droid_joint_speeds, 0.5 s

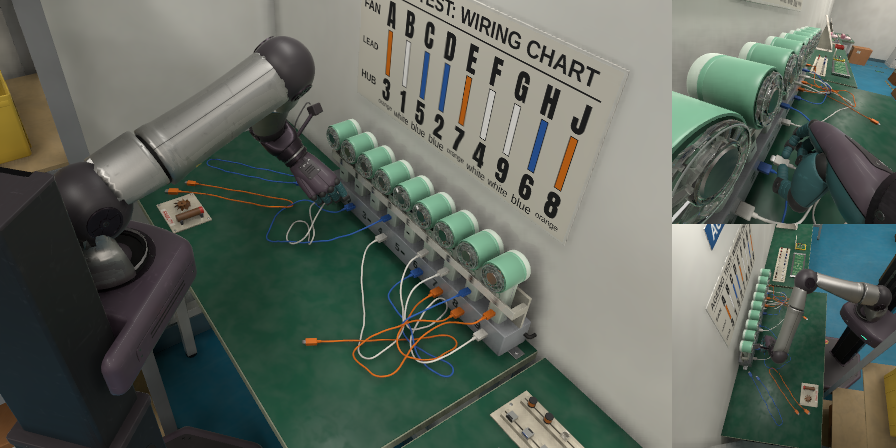R joints 36 74 40 84 84 -80 8, 564 -239 73, 37 -33 -87, -67 -74 0, 2, tips 18 34 106, 19 57 109, 7 45 63, -10 43 56, -22 42 51. Torso joints 780. Base. Camera -459 -472 901, 73 17 -66, 24 -97 1

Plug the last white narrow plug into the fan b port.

[-0.01, 0.04, -0.02, -0.16, 0.00, 0.03, -0.11, 1.00, 0.000, 0.000, 0.000, 0.000, 0.000, 0.000, 0.000, 0.000, 0.000, 0.000, 0.000, 0.000, 0.000, 0.000, 0.000, 0.000, 0.000, 0.000, 0.000]
